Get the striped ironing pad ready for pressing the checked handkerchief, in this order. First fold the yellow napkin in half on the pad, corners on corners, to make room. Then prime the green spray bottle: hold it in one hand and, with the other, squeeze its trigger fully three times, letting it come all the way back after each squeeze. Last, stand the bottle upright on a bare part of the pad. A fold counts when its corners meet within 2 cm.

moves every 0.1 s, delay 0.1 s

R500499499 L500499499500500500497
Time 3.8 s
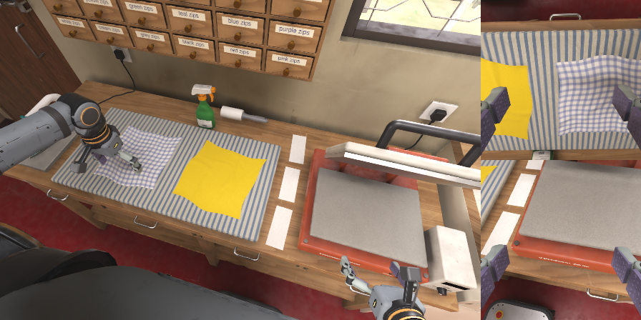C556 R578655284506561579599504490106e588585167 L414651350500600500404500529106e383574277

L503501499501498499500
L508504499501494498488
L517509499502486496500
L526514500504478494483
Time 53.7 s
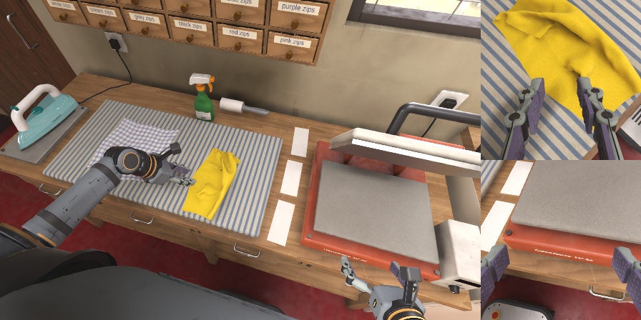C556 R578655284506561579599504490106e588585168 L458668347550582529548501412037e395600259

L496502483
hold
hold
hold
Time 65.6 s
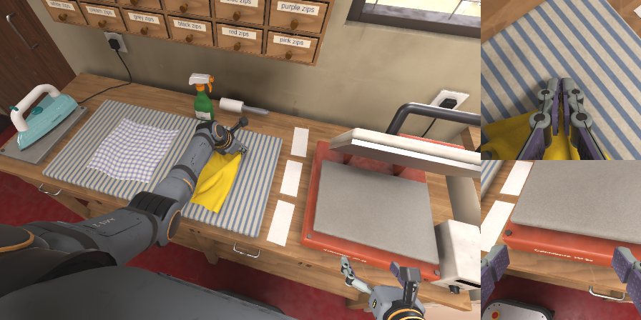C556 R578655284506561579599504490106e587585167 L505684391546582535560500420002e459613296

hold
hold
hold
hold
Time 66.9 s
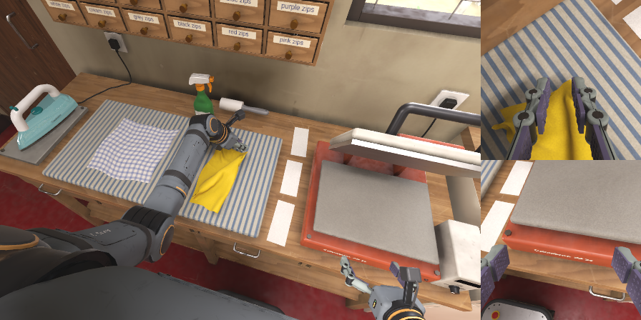C556 R578655284505561579599504490106e587585167 L499671386544582536563501422034e451619285

L450485454500496500500
L449486453500496499512
L451487454499496499500
L457489459499497499506
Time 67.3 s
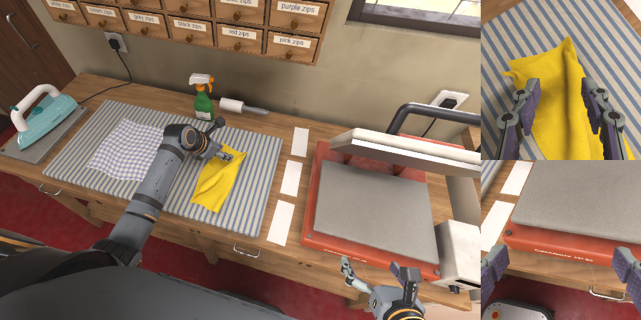C556 R578655284505561579599504490106e587585167 L483666371542582539567501425053e433621270

L467491468499498500500
L478494478499499500500
L489497488
L495499494
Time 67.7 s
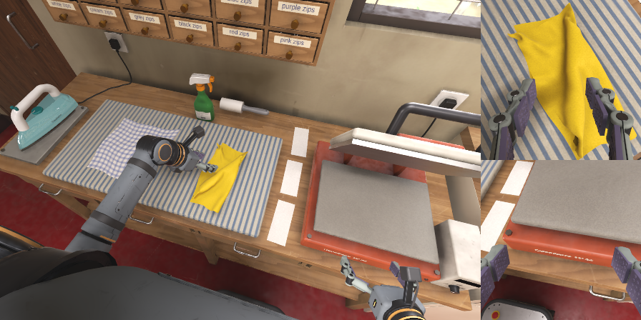C556 R578655284506561579599504490106e588585168 L473663362542582540569500427056e420618263

hold
hold
hold
L502507498500499500500
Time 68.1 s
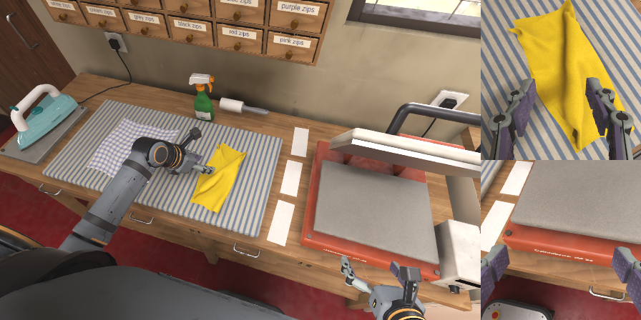C556 R578655284506561579599504490106e587585167 L472663361542582539569500427056e419617263

L506515498500498500500
L511527498500496500500
L515535498500495500500
L516539497500495500500
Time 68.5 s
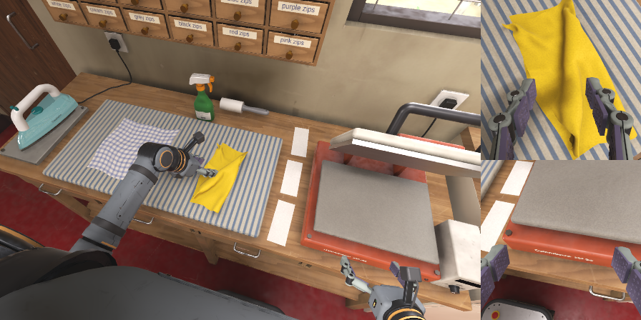C556 R578655284506561579599504490106e587585167 L475671361540582540571500430056e426620261

L515538498501496500500
L512532500
L508526503
L505519504
